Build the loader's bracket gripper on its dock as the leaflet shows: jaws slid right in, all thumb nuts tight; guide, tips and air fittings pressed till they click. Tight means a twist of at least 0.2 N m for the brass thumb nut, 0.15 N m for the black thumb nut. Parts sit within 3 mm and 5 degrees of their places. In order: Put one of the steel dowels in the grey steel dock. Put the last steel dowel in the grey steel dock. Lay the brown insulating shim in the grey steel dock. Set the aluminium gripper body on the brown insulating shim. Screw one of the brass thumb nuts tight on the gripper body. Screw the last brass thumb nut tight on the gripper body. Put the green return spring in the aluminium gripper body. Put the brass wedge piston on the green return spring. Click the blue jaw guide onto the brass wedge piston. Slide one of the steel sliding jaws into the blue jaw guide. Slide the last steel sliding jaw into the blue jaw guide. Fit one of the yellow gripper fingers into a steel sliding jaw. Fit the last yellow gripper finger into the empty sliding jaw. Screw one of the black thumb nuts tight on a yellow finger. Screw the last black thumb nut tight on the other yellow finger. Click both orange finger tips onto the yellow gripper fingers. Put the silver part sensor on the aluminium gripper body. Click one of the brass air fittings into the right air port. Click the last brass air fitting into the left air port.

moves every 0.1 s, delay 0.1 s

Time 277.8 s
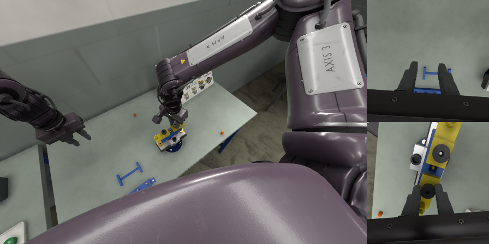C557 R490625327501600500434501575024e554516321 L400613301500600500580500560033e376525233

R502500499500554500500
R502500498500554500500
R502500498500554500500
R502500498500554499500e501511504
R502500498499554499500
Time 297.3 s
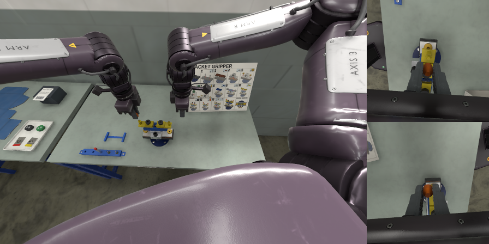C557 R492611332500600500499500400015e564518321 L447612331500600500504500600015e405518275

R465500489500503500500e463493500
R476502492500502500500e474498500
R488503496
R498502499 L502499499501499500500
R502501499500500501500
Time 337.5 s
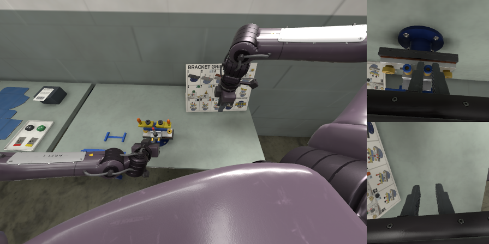C557 R544613344500600500497500400025e603524304 L460646316500570571400500501012e384560262

L500500504e500501501
L500500506e501501502
L500500508
L500500511
L500500513
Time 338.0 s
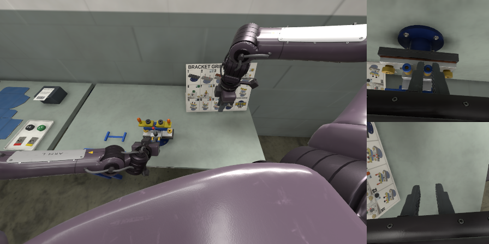C557 R544613345500600501497501400025e603524306 L460646318501571570400499502012e385561263

L500500514
hold
L500500514
hold
hold
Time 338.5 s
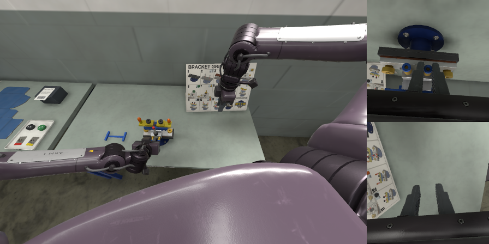C557 R544613345500600501497501400025e602524306 L460646319501571570400499502012e385562263

L500500509
L500500504
L500500500
L500500496
L500500496
hold
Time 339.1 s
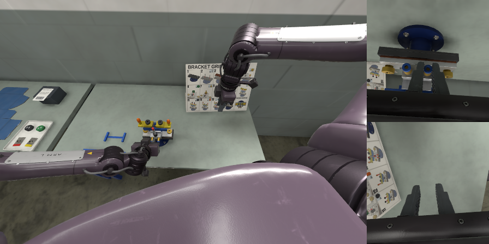C557 R544613344500600500497500400025e603524304 L460646316501571571400499502012e384560261

hold
hold
L500500496500500499510
L500500495500500500508
L500500495500499500500
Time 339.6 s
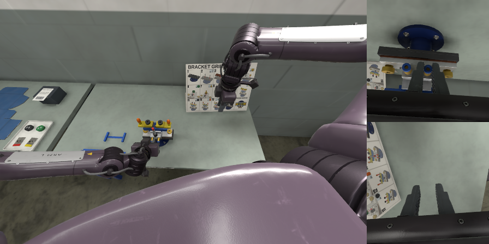C557 R544613344500600500497500400025e603524303 L460646316501570571400500502012e384559261

hold
hold
hold
hold
hold
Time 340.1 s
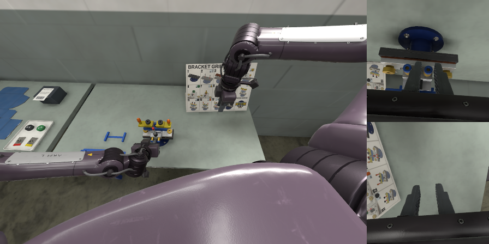C557 R544613344500600500497500400025e603524304 L460646316501571571400500501020e384560262

hold
hold
L500496495
L500492491
L499489488
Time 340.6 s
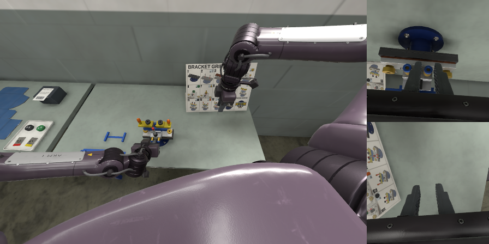C557 R544613344500600500497500400025e603524304 L460645315500571571400500501020e383560260

L499489487
L496488489496501500500e488509478
L490487491493501500500e486521465
L484487491491500500539e490518473
L481486490489501500500e496499491
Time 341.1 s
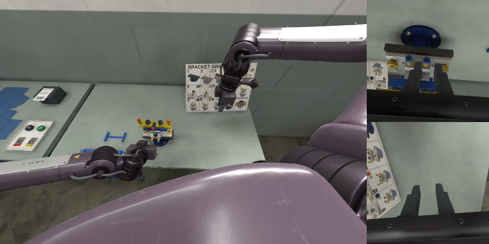C557 R544613344500600500497500400025e603524304 L457638309501575566400500502020e378565248

L478483489486501501500e498484503
L476482488484500501500e497479502
L471480485481500501500e496475495
L464478479476501502500e493466491
Re498499502 L462479477474501502500e495462491
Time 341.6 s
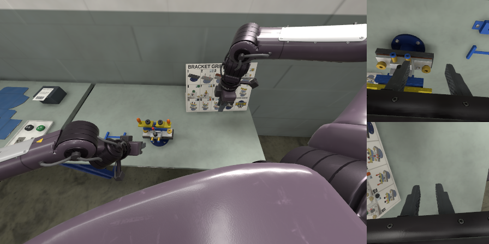C557 R544613344500600500497500400025e603523304 L443628302502592540400500504059e375552245

L464482478475501501500e499466494
L471487482479501501500e500475498
L479490487484501500500e502481501
L488494492490500500500e502487503
L494497495495500501500e502492504
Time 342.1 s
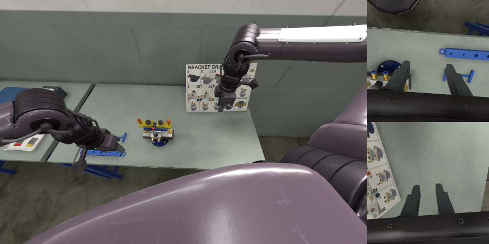C557 R544613344500600500497500400025e603524304 L428621293501600503400501505059e374540242

Le502494504
hold
hold
L500500499
hold
